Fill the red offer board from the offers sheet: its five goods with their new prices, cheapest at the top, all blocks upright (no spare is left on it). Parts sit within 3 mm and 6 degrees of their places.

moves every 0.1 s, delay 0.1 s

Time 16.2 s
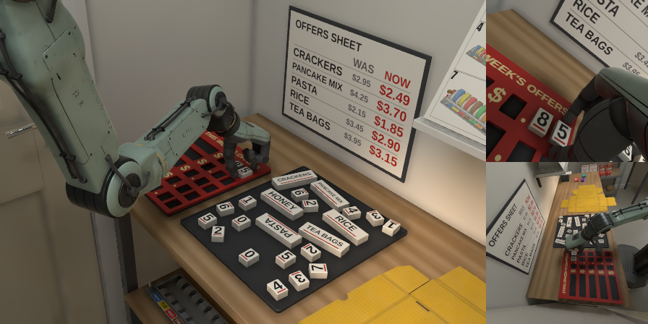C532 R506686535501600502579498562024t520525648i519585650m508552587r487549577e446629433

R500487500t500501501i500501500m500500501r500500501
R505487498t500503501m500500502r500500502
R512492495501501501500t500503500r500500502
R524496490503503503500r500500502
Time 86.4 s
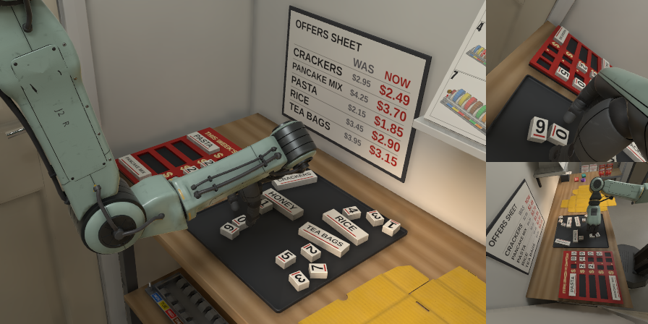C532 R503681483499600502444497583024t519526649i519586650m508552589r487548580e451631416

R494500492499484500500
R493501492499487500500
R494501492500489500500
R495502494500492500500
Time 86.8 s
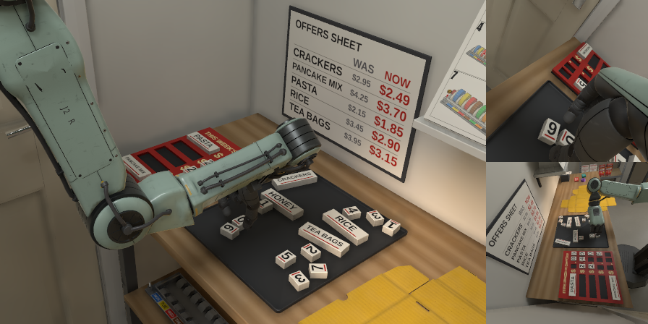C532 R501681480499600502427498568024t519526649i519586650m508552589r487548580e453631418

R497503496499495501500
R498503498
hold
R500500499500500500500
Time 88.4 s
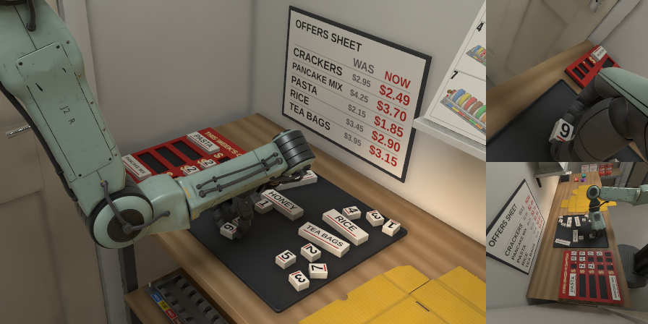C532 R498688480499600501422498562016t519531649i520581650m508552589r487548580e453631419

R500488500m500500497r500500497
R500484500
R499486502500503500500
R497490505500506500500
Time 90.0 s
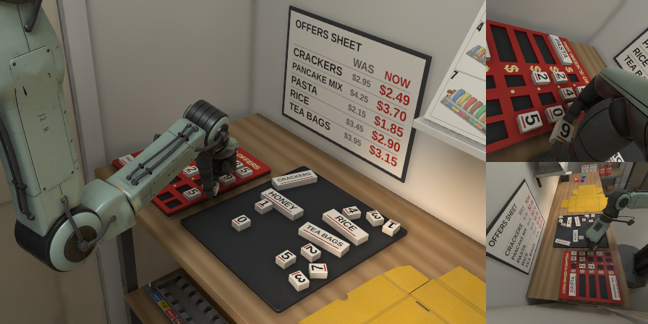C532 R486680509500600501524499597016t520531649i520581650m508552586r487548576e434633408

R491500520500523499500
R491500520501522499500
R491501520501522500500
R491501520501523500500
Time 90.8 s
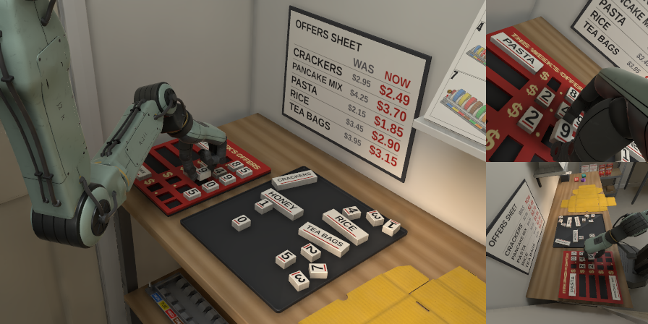C532 R480682526502600501578498562016t520531649i520581650m508552586r487548576e437633419

R500501500500501500500
hold
R500500500
R500501500
R500506500501500500500
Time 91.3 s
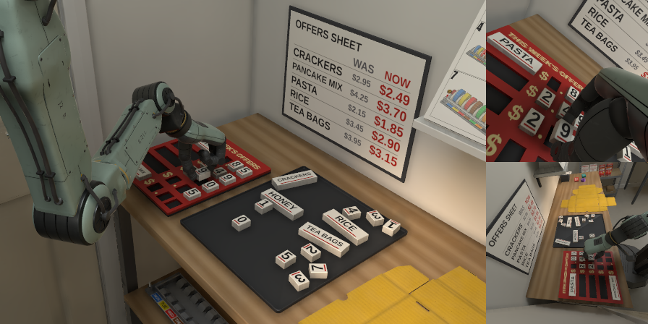C532 R480682526502600501579498562016t520531649i520581650m508552586r487548576e437632420

R500509499501501501500
R500508499
R500506499
hold
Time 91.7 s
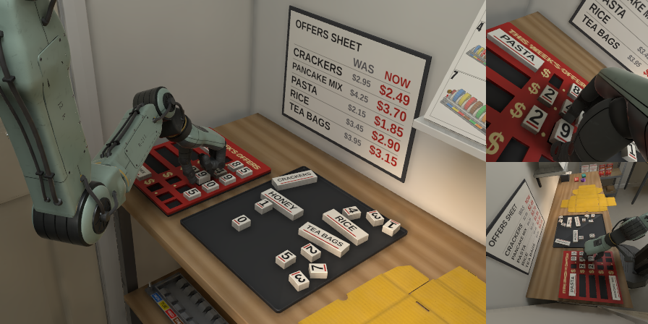C532 R479685526501600502579498561016t520531649i520581650m508552586r487548576e437633419

R500501500
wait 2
Rt500502500i500499500
Rt500501500
Rt500499500i500501500
hold
Rt500498500i500501500
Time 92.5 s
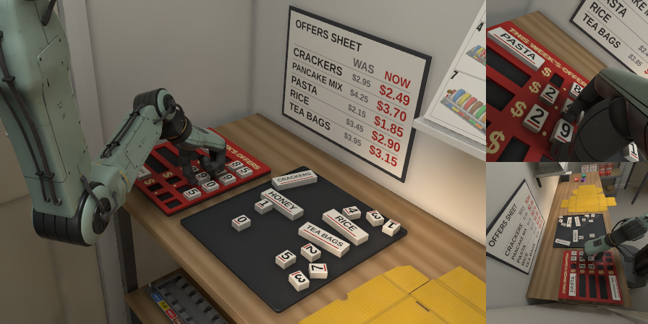C532 R479686526501600502579498561017t519531649i520583650m508552586r487548576e437633419

Rt500498500i500501500
Rt500497500i500502500
Rt500497500
Rt500496500i499503500
R499500499t500495501i499504500
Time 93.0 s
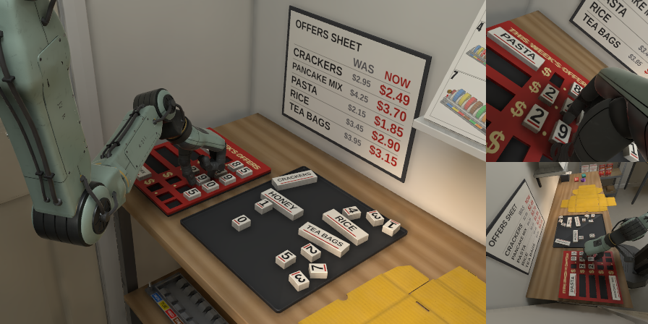C532 R479686526501600502579498561019t519530648i520583650m508552586r487548576e437633419

R499498499
R500492500i499503500
R502487501500499500500t500501500
R506489501500496500500i500500499
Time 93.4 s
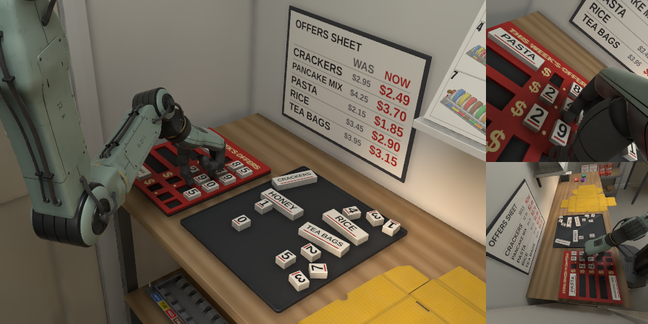C532 R479684525501600502579498561025t519525649i519587650m508552586r487548576e436633419

R512491501500492500500i500498500m500500502r500500502
R522489502500486500500m500500503
R531486503500482500500r500500502
R535483503500480500500r500500502
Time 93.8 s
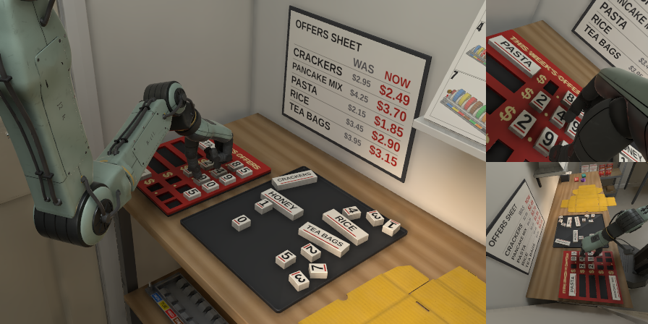C532 R485679526501600502571498571024t519526649i519586650m508552588r487548578e438632419

R535482503500479499500
R534483503500479499500
R533483503500479500500
R528486502500483500500
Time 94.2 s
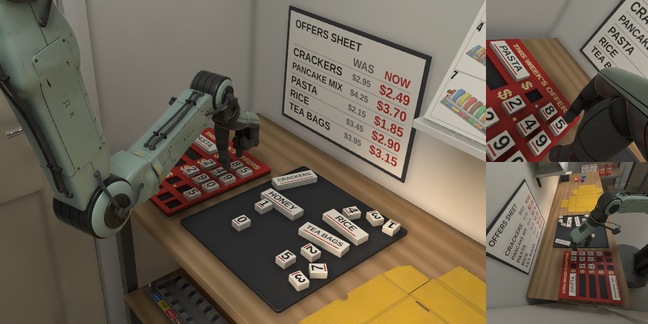C532 R500672526501600502545498589023t519526649i519586650m508552589r487548580e445631425

R520490501500488500500m499500501
R510495501500493500500
hold
R500499500
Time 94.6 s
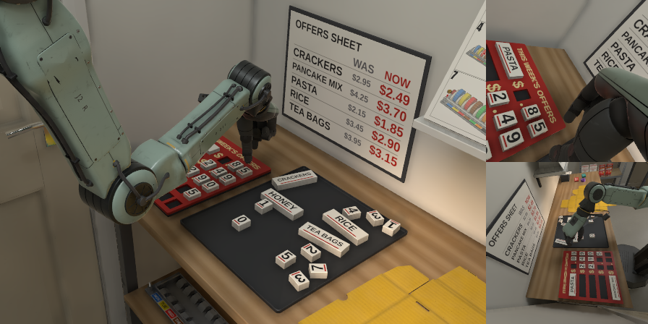C532 R509667527500600502526498597023t519526649i520586650m508552589r487548580e453629430

hold
hold
R500504500
R500510500e499509499
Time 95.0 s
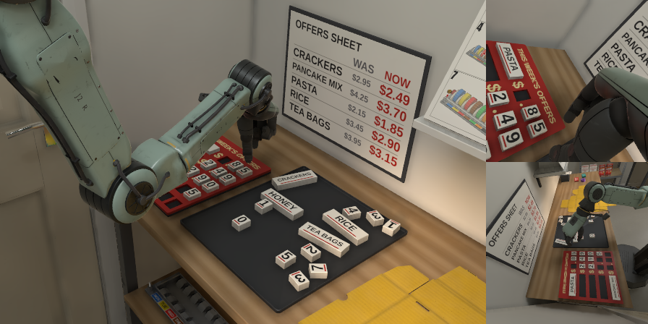C532 R509667527500600502526498597023t519526649i520586650m508552589r487548580e453629430

R500518500e500518499
R500522500e500522499
R500522500e500521499
R500518500e500520500
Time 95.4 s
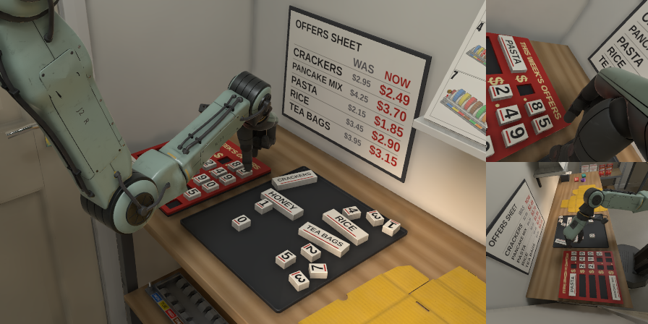C532 R509674527500600502526498597023t519526649i520586650m508552589r487548580e453635430

R500511500e500516500
hold
hold
hold
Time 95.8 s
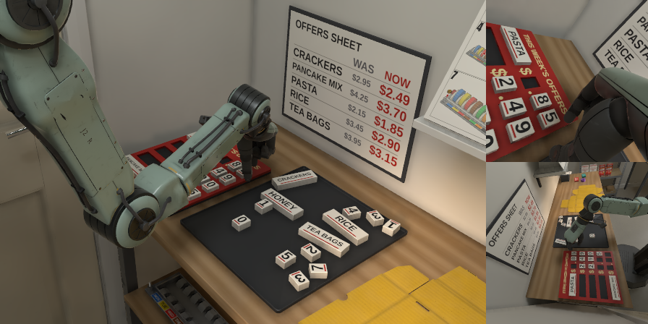C532 R509680527500600502526498597023t519526649i520586650m508552589r487548580e453641430

hold
R505501500500497500500
R511501500500493500500
R521501502500487500500
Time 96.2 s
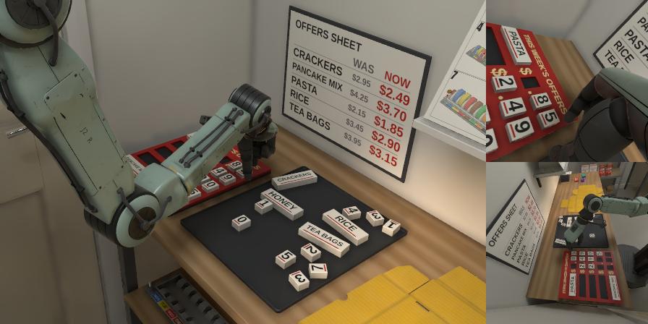C532 R510680527500600502524498597023t519526649i520586650m508552589r487548580e454641431

R530502503500482500500
R535502503500479500500
R536501504500478500500
R534499504500479500500
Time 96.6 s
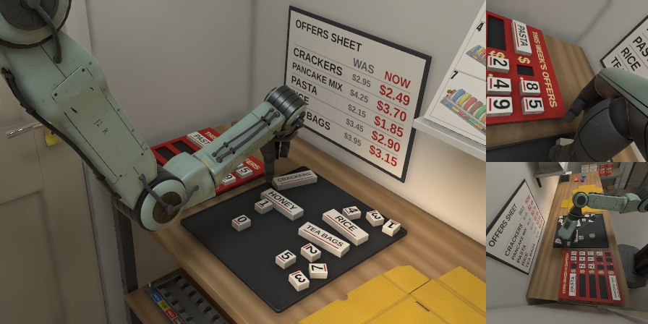C532 R522681527500600502498498600023t519526649i520586650m508552589r487548580e466636437

R531499503500480500500
R527501502500483500500
R520502501500488500500
R512502501500493500500
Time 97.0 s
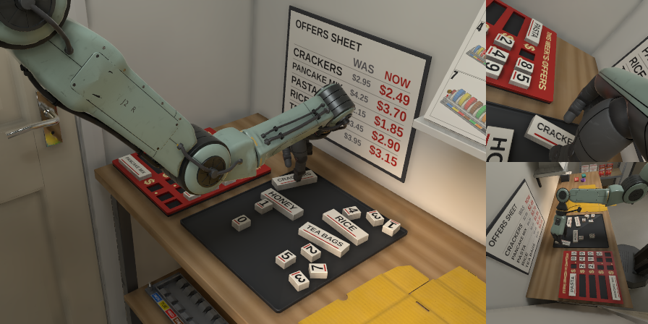C532 R537681528499600502466498594023t519526649i520586650m508552589r487548580e487620448

R506501500501497499500
hold
R499500499500500500500
hold
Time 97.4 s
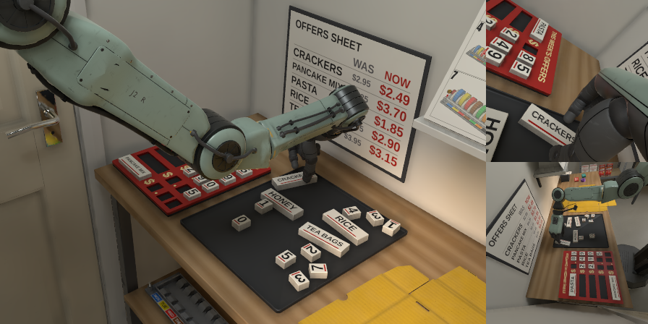C532 R540682528499600502462498592023t519526649i520586650m508552589r487548580e488619449

hold
R499506506
R498511510
R498514507
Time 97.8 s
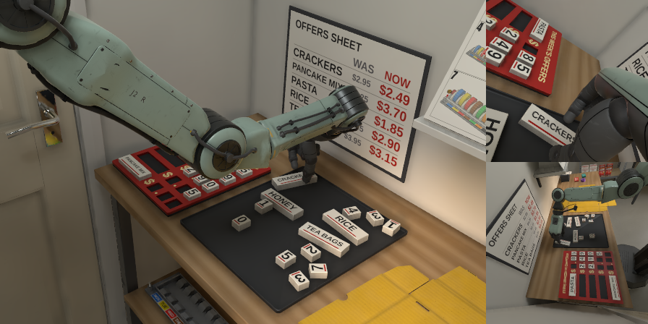C532 R539683529499600502462498592023t519526649i520586650m508552589r487548580e489618449

R499513502t500503499i500498500
R500509500t500507499i500495500
hold
Rt500504500i501495500m500501500
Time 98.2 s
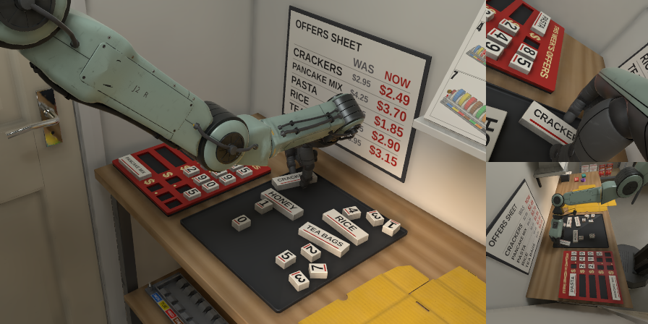C532 R539688531499600502462498592019t519529649i520584650m508552589r487548580e490616451

R500498500t500499500i500498500
R500495500t501503499i501495499m500500498r500500498
R500492500t501505499i501494499m500500496r500500496
R500487500t501507499i501494499
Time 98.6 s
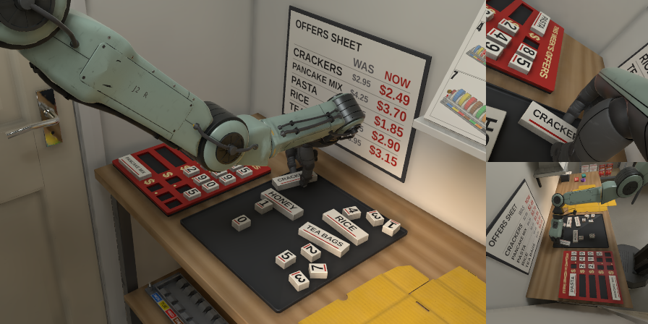C532 R539687531499600502462498592017t519531648i520582650m508552589r487548579e490617451

R499483500t500506499m500500496r500500496
R494486502499503500500t500506499i500494499m500500496r500500497
R487492505499507500500m500500496r500500497
R477497509500512500500m500500496r500501497
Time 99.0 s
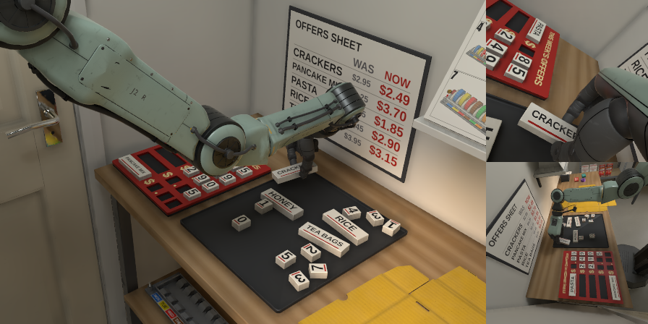C532 R538681531499600502464498593016t520532648i521581650m508552583r487548574e488619450

R468498512500517500500
R459499514500520500500m500501497r500501498
R454499516501523500500
R454500517501524500500t501506499r500501498
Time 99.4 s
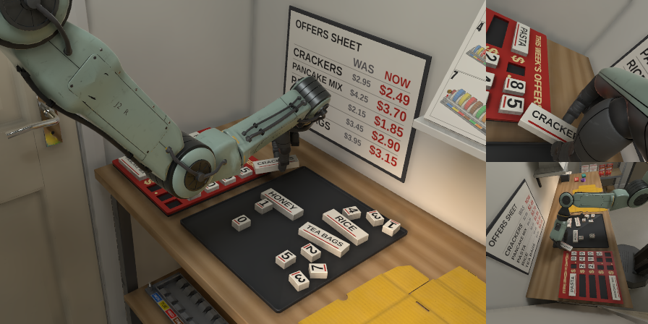C532 R525680537500600501487499599016t519532648i520581650m508553579r487549571e473629446

R456500516500523500500
R457500515500522500500
R458501515500521500500
R459501515500521500500
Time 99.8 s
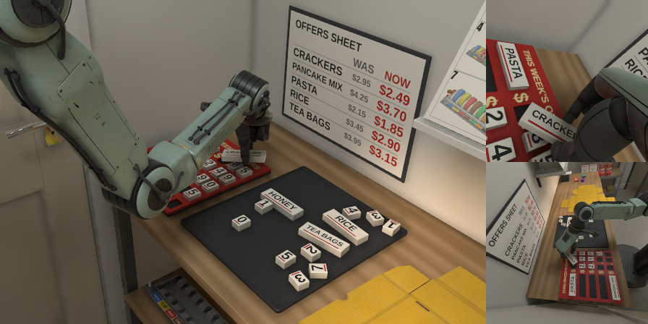C532 R503680546500600502527498596016t520532648i520581650m508554578r487550569e454637442

R460500515500521500500
R459500515500521500500
R459500515500521500500
R460501515500521500500
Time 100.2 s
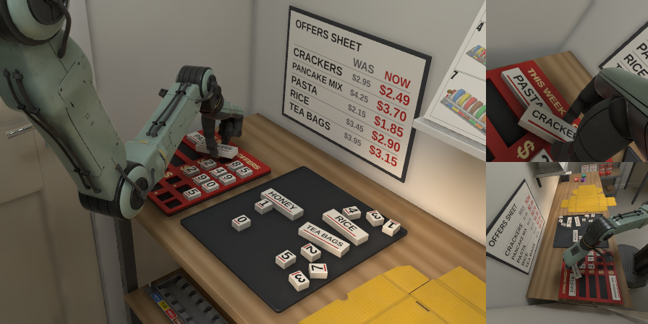C532 R487680553501600501554498584016t520532648i520581650m508554578r487550569e446638444

R461502515500520500500
R470504511500515500500
R480504507500510500500
R490503503500505500500
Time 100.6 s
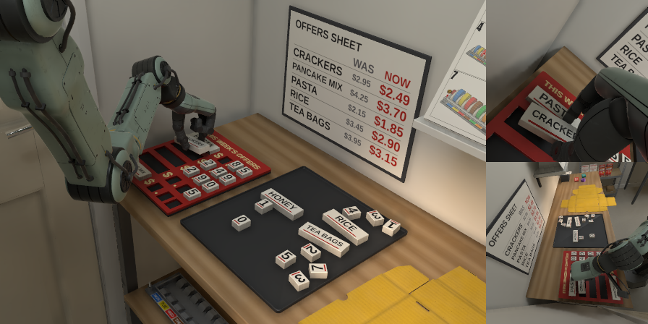C532 R471681559502600501575498566016t520532649i520581650m508553578r487550569e439636451

hold
hold
hold
R501504500504501503500
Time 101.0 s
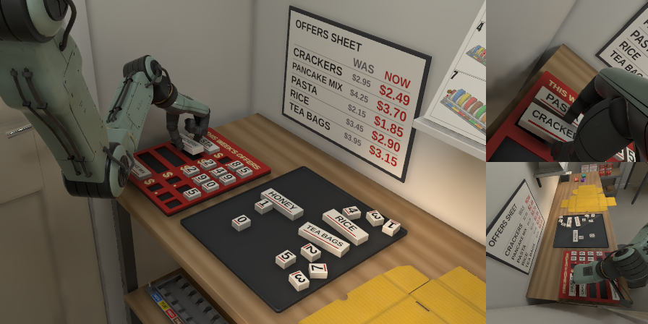C532 R469682560502600501578498562016t520532649i520581650m508553578r487550569e438635452

R501507500507501506500
R501507499505500504500
R501506499
R500505499
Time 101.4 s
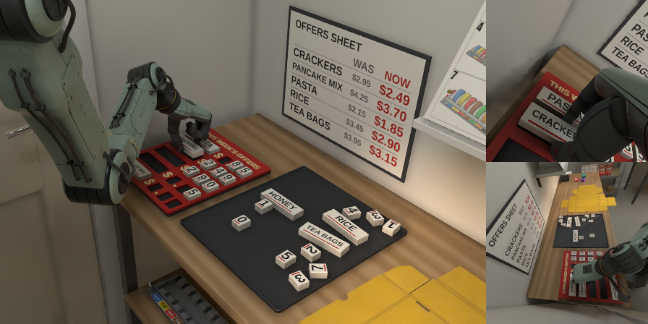C532 R469684561497600508579498561016t520532649i520581650m508553578r487550569e439636449

R500503500
hold
hold
Rt500504499i501495499
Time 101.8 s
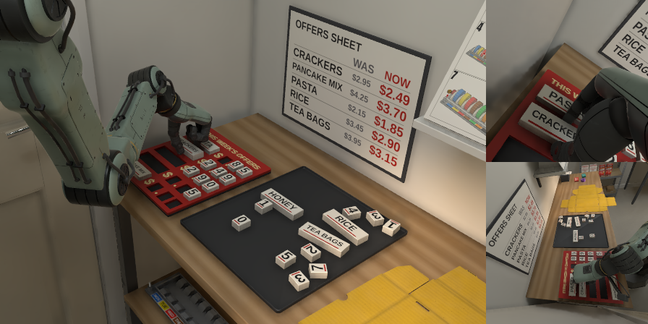C532 R469686561497600508579497561016t520532649i520581650m508553578r487550569e439637449

Rt500501500i500499500
Rt500499500i500501500
hold
Rt500499500i500501500
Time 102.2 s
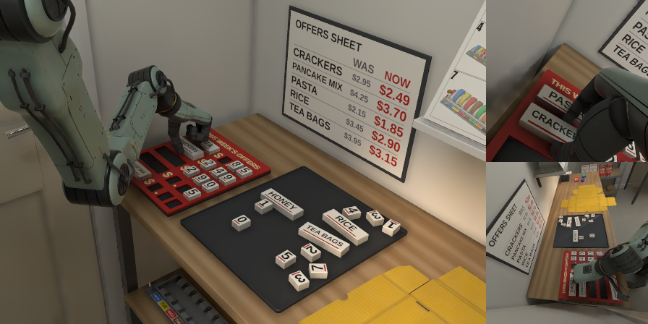C532 R469686561497600508579497561018t520531649i520582650m508553578r487550569e439637449

Rt500499500i500501500
Rt500497500i499503500
Rt500496500
Ri499504500
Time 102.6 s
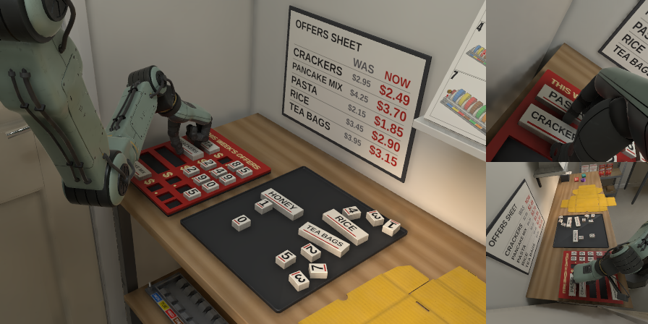C532 R469686561497600508579497561020t520529649i520582650m508553578r487550569e439637449

R500501500
Rt500498500i499505500
R499500499t500497500i499506500
R499498499i499506500
R500493500i499505500
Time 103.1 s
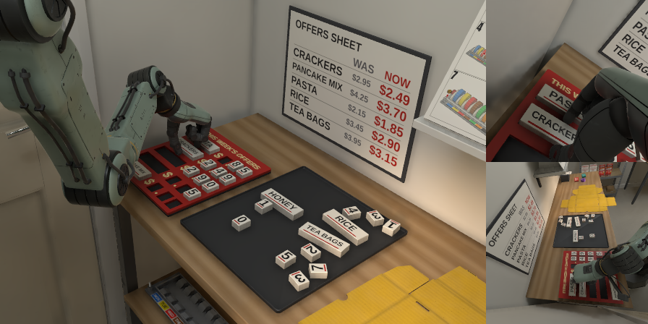C532 R468686560497600508579497561024t520526648i520585650m508553578r487550569e438637448

R501488499t500501500
R506489496t500502500
R513493491i500499500m500499503r500499503
R524496481i500497500m500499506r500499506
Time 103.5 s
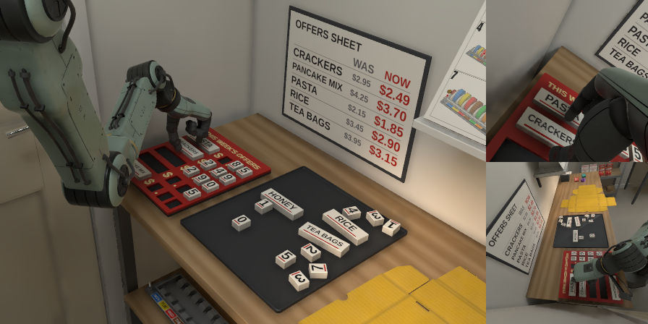C532 R469682559497600508579497561026t520526648i519589650m508554578r487550569e439637448

R534498472499501500500m500499508r500499507
R544499466i500498500m500500507r500499506
R550499462499501499500m500500505r500499504
R551500460
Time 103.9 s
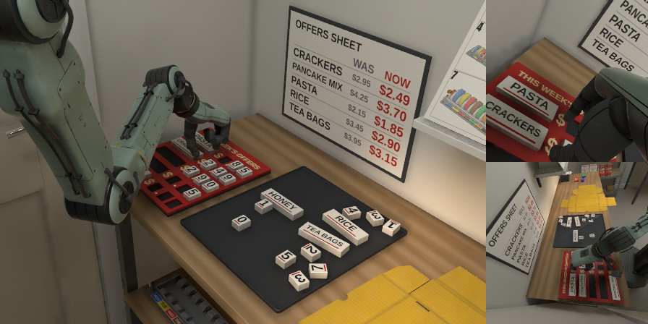C532 R483681548497600508579498561024t520526648i519587650m508552586r487549577e442640439

R551500461498501499500i500499500m500500502r500500502
R551501461
R551501460498501499500
R552500460498501498500
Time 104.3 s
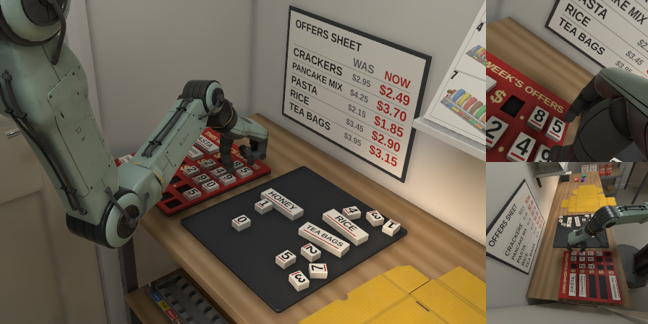C532 R506681529498600506580498560023t520526648i519586650m508552589r487548580e446643429

R551500460
R551500461499501498500
R551500461
R551500461498501499500
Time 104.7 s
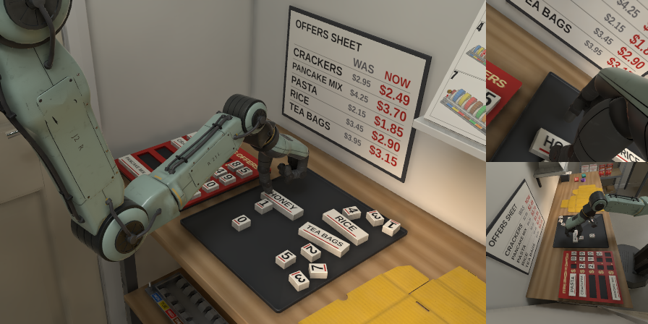C532 R528681510500600504580498559023t520526648i519586650m508552589r487548580e450643424

R551500461498502499500
R546501465
R539501470499501498500
R528502478
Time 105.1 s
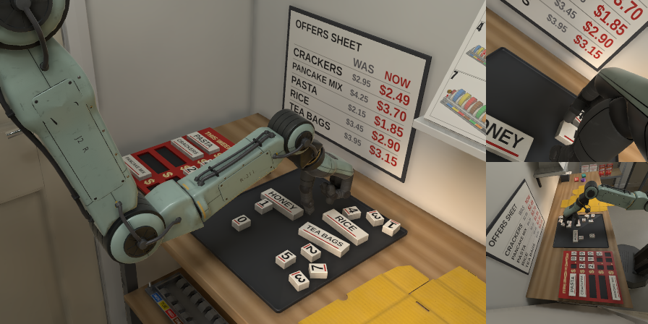C532 R550681492500600503581498558023t520526648i519586650m508552589r487548580e457642422

R518503486
R508502493
R502501498
hold
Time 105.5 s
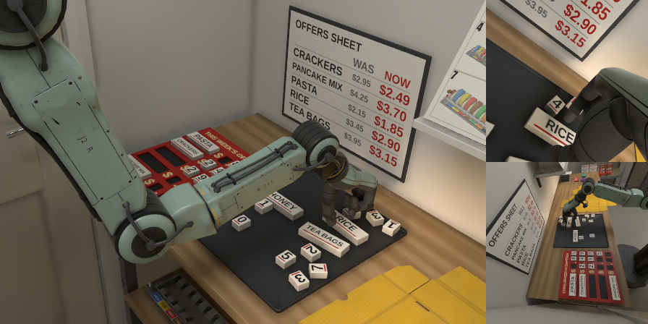C532 R558682484501600502582498558023t520526648i519586650m508552589r487548580e461641421

hold
R504505503
R509511504
R507513503499500500500
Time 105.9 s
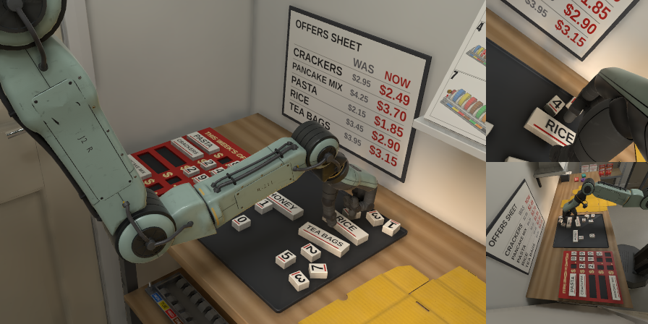C532 R559683485502600502582498558023t520526648i519586650m508552589r487548580e462641422

R503513501t500501500i500498500
R500509500t500504500i501495500
hold
Rt500504500i501495500
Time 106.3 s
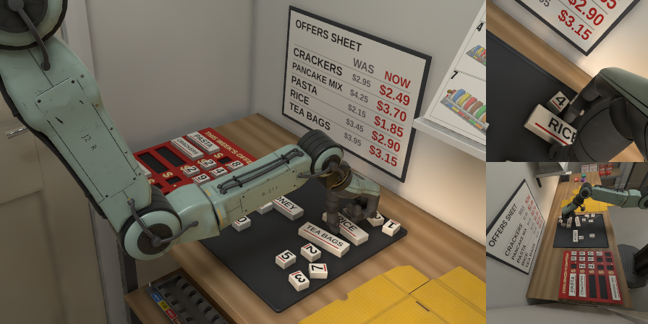C532 R561688485501600501582499558021t520528648i520585650m508552589r487548580e463640423

R500498500t500503500i500495500
R500495500t499500500i499500500
R500492500t500502499i500497499m500501499r500500499
R500487500m500500497r500500497
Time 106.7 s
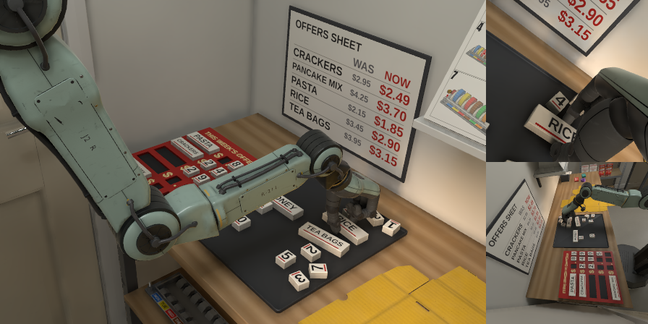C532 R561687485502600501582498558017t519530649i520581650m508552589r487548580e463640423

R499483501t501504499i501496499m500500496r500500496
R494486504m500500496
R487492508t500504500r500501497
R476496515m500500498
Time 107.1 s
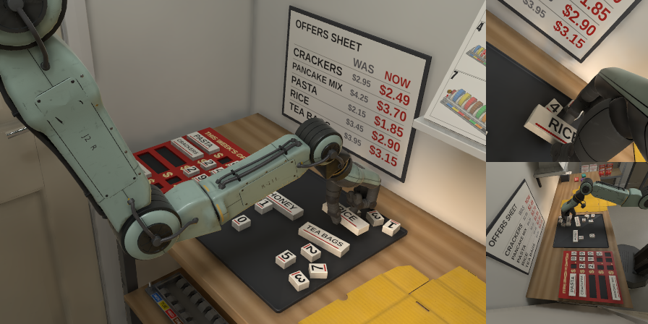C532 R560681486502600501582498558017t520530648i521580650m508552585r487548576e463640423

R464497522
R455498527500499500500
R449499531
R447501532
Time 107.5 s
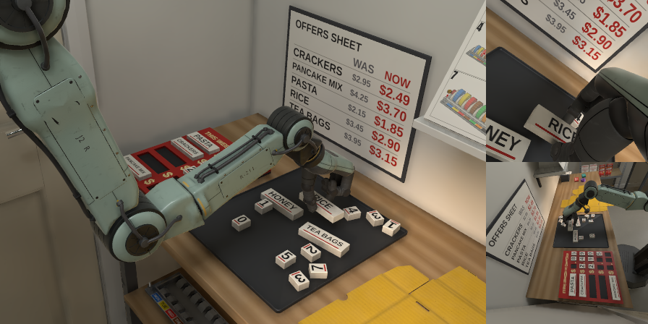C532 R545680496502600501581498558016t519531649i521580650m508552583r487549574e455642423

R447501532500499501500
R448500532
R448500531
R448500531500499501500
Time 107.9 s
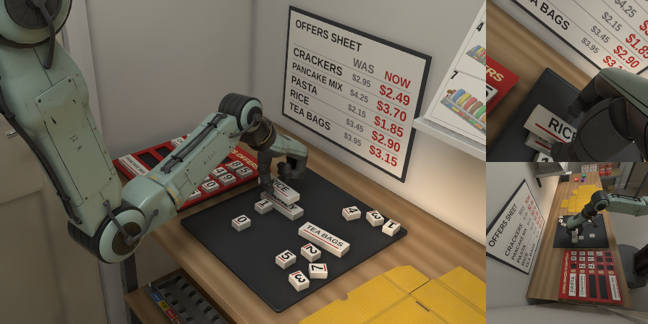C532 R520680513502600501581498559016t519531649i521580650m508552583r487549574e446644424

R448500532
R448500532501498501500
R448500532
R448500532
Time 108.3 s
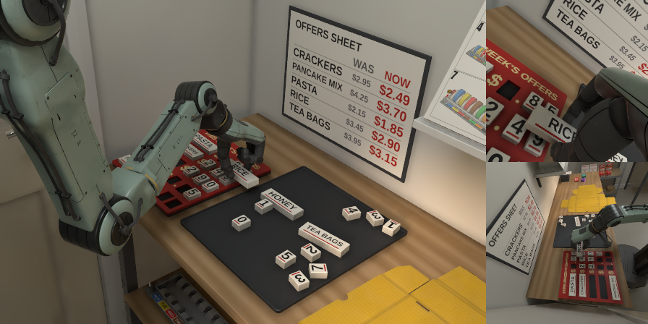C532 R499680526502600501580498560016t519531649i521580650m508552583r487549574e443643428

R447500532
R447500532500499500500
R449499531
R454501528500499501500
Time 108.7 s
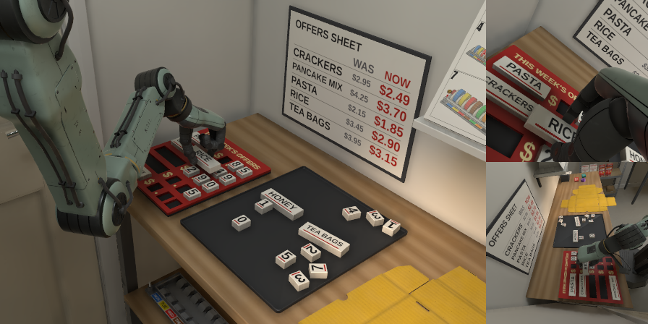C532 R476680542502600501580497560016t519531649i521580650m508552583r487549574e439641436

R460502524
R471504517500499501500
R481505511
R492503505
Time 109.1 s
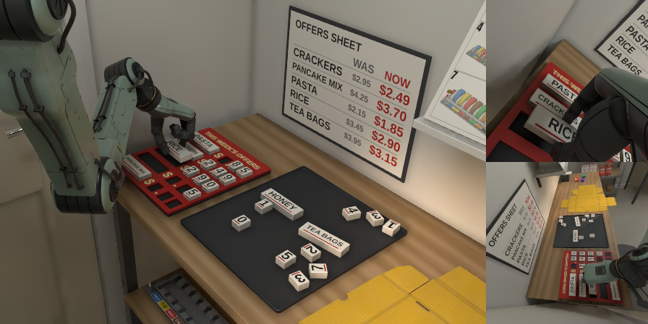C532 R459681553502600501579498561016t519531649i521580650m508552583r487549574e434638446

R498500501
Rt502503500i500497500
hold
hold
